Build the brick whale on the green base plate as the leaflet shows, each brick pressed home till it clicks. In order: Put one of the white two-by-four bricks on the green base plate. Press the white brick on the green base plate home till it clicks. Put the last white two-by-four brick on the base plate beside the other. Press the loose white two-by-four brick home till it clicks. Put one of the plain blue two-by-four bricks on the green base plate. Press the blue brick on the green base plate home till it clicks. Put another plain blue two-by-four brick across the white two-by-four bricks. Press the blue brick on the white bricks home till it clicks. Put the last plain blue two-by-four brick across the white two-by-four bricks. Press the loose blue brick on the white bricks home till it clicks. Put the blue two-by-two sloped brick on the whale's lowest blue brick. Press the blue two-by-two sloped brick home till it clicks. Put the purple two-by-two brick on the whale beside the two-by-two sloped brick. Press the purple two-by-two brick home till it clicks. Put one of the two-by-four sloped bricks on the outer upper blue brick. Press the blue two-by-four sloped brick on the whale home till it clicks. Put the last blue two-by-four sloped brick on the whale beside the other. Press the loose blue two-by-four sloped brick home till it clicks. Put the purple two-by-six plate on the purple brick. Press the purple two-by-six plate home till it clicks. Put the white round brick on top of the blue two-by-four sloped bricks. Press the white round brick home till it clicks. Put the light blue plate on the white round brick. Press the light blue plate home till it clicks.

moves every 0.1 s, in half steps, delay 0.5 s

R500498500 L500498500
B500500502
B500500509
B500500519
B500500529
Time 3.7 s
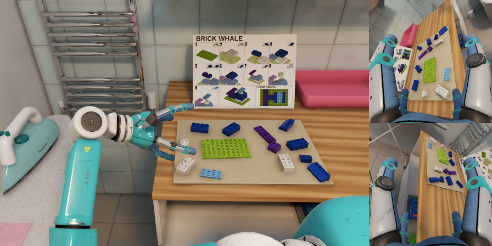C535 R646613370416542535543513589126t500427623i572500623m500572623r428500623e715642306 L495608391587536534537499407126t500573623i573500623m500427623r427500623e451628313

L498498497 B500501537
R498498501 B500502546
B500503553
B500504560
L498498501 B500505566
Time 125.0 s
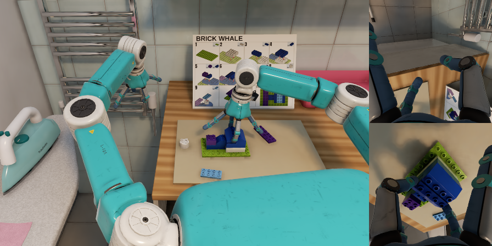C535 R537649446488599501501501400061t500465623i594500610m500539623r406500611e612609424 L458633482496593535435470570046t500530623i596500608m500470623r404500609e441600396

Ri498500501r505500503
R501496497i497500502r505500503
R501502497i496500502r503500502
R499506498i496500502r503500501
hold
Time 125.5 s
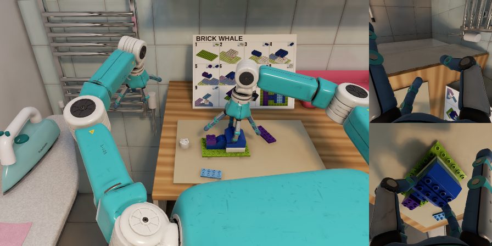C535 R537648446488599501501501400059t500465623i587500616m500537623r413500616e612609424 L458633482496593535435470570046t500530623i596500608m500470623r404500609e441600396

Ri496500502
Ri496500502r504500502
hold
hold
R500498500i497500501r503500501
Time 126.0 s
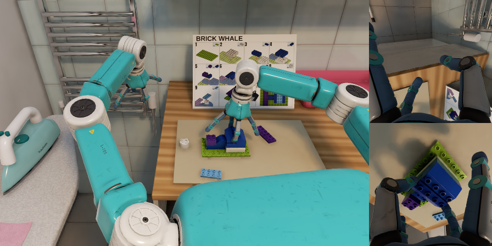C535 R537649446488599501501501400059t500465623i581500619m500537623r420500620e612609424 L458633482496593535435470570046t500530623i596500608m500470623r404500609e441600396

R499494498
hold
hold
R501500497
R501502497
hold
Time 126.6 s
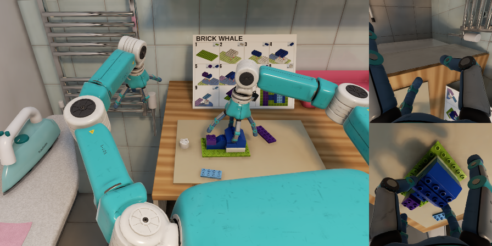C535 R537649446488599501501501400059t500465623i577500621m500537623r423500622e612609424 L458633482496593535435470570046t500530623i596500608m500470623r404500609e441600396

hold
Rt500505499m500493499
Rt500501500m500500501
Rt500498500m500502500
Rt500497500m500503500
Rt500496500m500504500
Rm500503500
Rt500497500i509500496r491500496
Ri512500494r486500492
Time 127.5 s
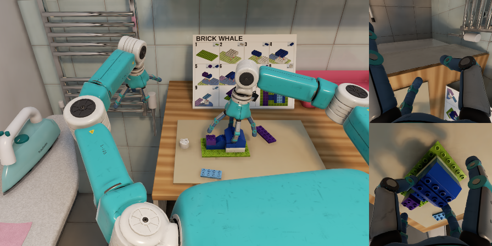C535 R537649445488599501501501400061t500463623i575500622m500537623r425500622e612609424 L458633482496593535435470570046t500530623i596500608m500470623r404500609e441600396

R500492500i512500493r488500493
R500482500i511500493r489500493
R499476498t500494500i511500491m500495500r489500492
R501474497t500501500
R502478499t500505500m500495500
